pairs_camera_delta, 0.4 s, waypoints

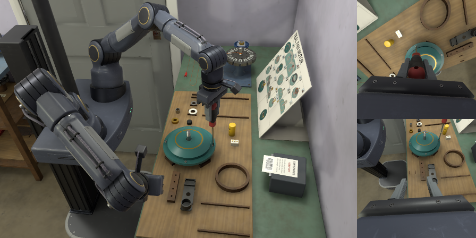R -80 172 943, 16 6 98, 98 6 -17, 50. L 118 -16 1156, 6 75 66, -66 53 -53, 32. Base. Camera 958, -6 -75 -66

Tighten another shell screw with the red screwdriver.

R: position x=+0 y=+0 z=+0 rotation rx=+0.0 ry=-0.1 rz=+0.1 | L: position x=+2 y=+1 z=+4 rotation rx=+3.0 ry=+37.8 rz=+33.8 grip=-32 | base forward=+0 left=+0 turn_left=+0.0
